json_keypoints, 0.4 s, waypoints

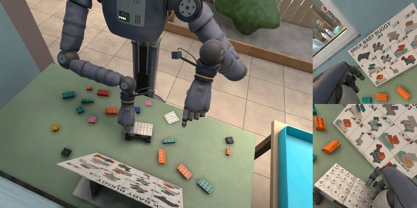R 415 109 60, -2 7 -100, 97 24 -1, 36, tips 16 12 112, 16 81 112, 6 45 63, -10 43 56, -22 41 51. L 444 328 333, 0 0 -100, -100 0 0, 48, tips 15 -4 124, 15 -90 125, 6 -44 74, -10 -40 66, -21 -39 59. Base. Camera 831 290 883, -58 -11 -81, -29 96 8
{"right": {"points": [418.2, 100.9, 180.2, 388.2, 102.0, 60.7, 442.6, 115.4, 60.3], "thumb": [15.9, 11.9, 112.0], "index": [16.0, 80.7, 112.2], "middle": [6.4, 45.1, 63.0], "ring": [-10.3, 43.3, 56.4], "little": [-21.6, 41.5, 51.1]}, "left": {"points": [443.5, 328.8, 453.5, 409.6, 328.5, 333.4, 477.7, 328.4, 333.5], "thumb": [14.9, -3.8, 124.2], "index": [14.7, -90.0, 124.8], "middle": [6.2, -43.6, 73.9], "ring": [-10.0, -40.4, 65.5], "little": [-21.4, -39.2, 59.2]}, "base": [0.0, 0.0, 0.000]}

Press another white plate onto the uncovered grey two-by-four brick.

{"right": {"points": [418.4, 100.3, 167.3, 395.7, 102.2, 47.7, 435.8, 112.1, 47.3], "thumb": [16.3, 26.1, 109.7], "index": [17.4, 67.1, 109.1], "middle": [6.4, 44.6, 63.7], "ring": [-10.6, 42.7, 57.0], "little": [-21.5, 41.5, 51.3]}, "left": {"points": [444.1, 328.9, 453.3, 410.1, 328.6, 333.3, 478.2, 328.5, 333.3], "thumb": [15.1, -4.1, 123.9], "middle": [6.2, -43.6, 73.7], "ring": [-10.1, -40.6, 65.0], "little": [-21.1, -39.2, 59.1]}, "base": [0.1, 0.0, 0.000]}
